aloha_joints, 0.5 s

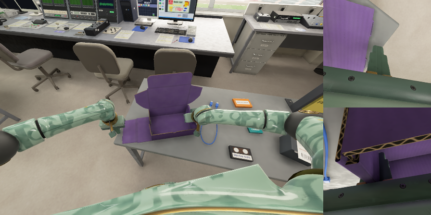R joints 47 52 -81 106 41 -69 93, 459 -255 28, 49 -2 -87, 4 100 0, 9. L joints 66 32 -93 86 90 -85 81, 454 170 26, 0 1 -100, 5 100 1, 0. Torso joints 378. Base. Head -11 53. Camera 124 -13 627, 59 -12 -80, -20 -98 0
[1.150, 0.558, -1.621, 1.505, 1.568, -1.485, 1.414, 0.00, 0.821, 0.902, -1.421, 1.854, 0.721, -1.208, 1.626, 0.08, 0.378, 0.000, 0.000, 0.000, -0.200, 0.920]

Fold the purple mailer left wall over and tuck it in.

[1.126, 0.508, -1.618, 1.425, 1.549, -1.458, 1.381, 0.00, 0.804, 0.902, -1.426, 1.834, 0.670, -1.175, 1.627, 0.06, 0.378, 0.000, 0.000, 0.000, -0.200, 0.920]
